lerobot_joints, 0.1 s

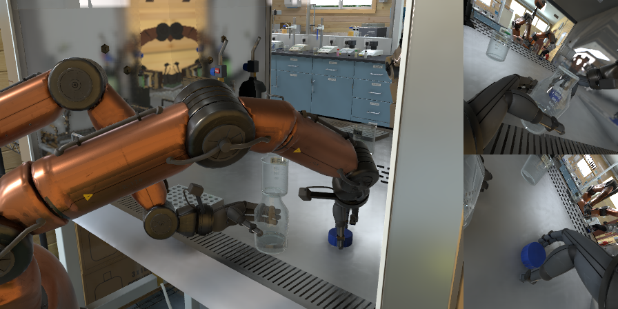R joints 23 53 3 61 17 39 -69, 640 -332 20, 0 1 -100, 86 51 1, 68, tips 12 -1 105, 20 79 105, 5 80 105, -8 34 56. L joints -40 70 -10 103 4 -64 77, 522 -232 56, 32 -93 -16, -94 -33 0, 81, tips 13 10 104, 18 -88 104, 3 -89 105, -11 -89 102. Torso joints 149. Camera -122 -777 475, 67 67 -31, 70 -71 -1
{"right_j1.pos": 23.2, "right_j2.pos": 52.6, "right_j3.pos": 2.8, "right_j4.pos": 61.0, "right_j5.pos": 16.7, "right_j6.pos": 38.6, "right_j7.pos": -68.6, "right_grip.pos": 84, "right_thumb_x.pos": 12.4, "right_thumb_y.pos": -0.7, "right_thumb_z.pos": 104.7, "right_index_x.pos": 19.6, "right_index_y.pos": 79.5, "right_index_z.pos": 105.0, "right_middle_x.pos": 5.3, "right_middle_y.pos": 79.7, "right_middle_z.pos": 105.3, "right_ring_x.pos": -8.0, "right_ring_y.pos": 33.9, "right_ring_z.pos": 55.6, "left_j1.pos": -40.3, "left_j2.pos": 70.3, "left_j3.pos": -10.1, "left_j4.pos": 103.0, "left_j5.pos": 4.2, "left_j6.pos": -64.3, "left_j7.pos": 76.6, "left_grip.pos": 100, "left_thumb_x.pos": 12.6, "left_thumb_y.pos": 9.7, "left_thumb_z.pos": 103.5, "left_index_x.pos": 17.7, "left_index_y.pos": -88.0, "left_index_z.pos": 104.3, "left_middle_x.pos": 3.4, "left_middle_y.pos": -88.6, "left_middle_z.pos": 105.2, "left_ring_x.pos": -10.5, "left_ring_y.pos": -89.1, "left_ring_z.pos": 102.1, "t1.pos": 149.5}

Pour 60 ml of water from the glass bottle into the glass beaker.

{"right_j1.pos": 23.5, "right_j2.pos": 53.2, "right_j3.pos": 3.0, "right_j4.pos": 61.1, "right_j5.pos": 16.7, "right_j6.pos": 37.9, "right_j7.pos": -69.0, "right_grip.pos": 85, "right_thumb_x.pos": 12.5, "right_thumb_y.pos": -1.0, "right_thumb_z.pos": 104.5, "right_index_x.pos": 19.6, "right_index_y.pos": 79.7, "right_index_z.pos": 104.6, "right_middle_x.pos": 5.4, "right_middle_y.pos": 80.0, "right_middle_z.pos": 105.3, "right_ring_x.pos": -8.5, "right_ring_y.pos": 33.9, "right_ring_z.pos": 56.1, "left_j1.pos": -41.5, "left_j2.pos": 71.7, "left_j3.pos": -10.6, "left_j4.pos": 100.3, "left_j5.pos": 5.6, "left_j6.pos": -62.6, "left_j7.pos": 76.8, "left_grip.pos": 100, "left_thumb_x.pos": 12.6, "left_thumb_y.pos": 9.3, "left_thumb_z.pos": 103.3, "left_index_x.pos": 17.8, "left_index_y.pos": -88.0, "left_index_z.pos": 104.3, "left_middle_x.pos": 3.4, "left_middle_y.pos": -88.5, "left_middle_z.pos": 105.3, "left_ring_x.pos": -10.6, "left_ring_y.pos": -89.1, "left_ring_z.pos": 102.1, "t1.pos": 148.7}
